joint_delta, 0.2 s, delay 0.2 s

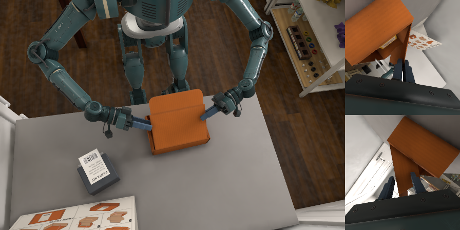R joints 29 57 -44 100 130 -37 52, 493 -158 131, 38 88 -27, -64 5 -76, 43. L joints 40 42 -51 94 117 -40 61, 515 62 139, 26 -92 -28, 64 -4 77, 5. Torso joints 415. Base. Camera 814 -226 1035, -35 18 -92, 27 96 8

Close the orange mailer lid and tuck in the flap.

R707568383548342438882510 L498498500496501499495495 B500500500
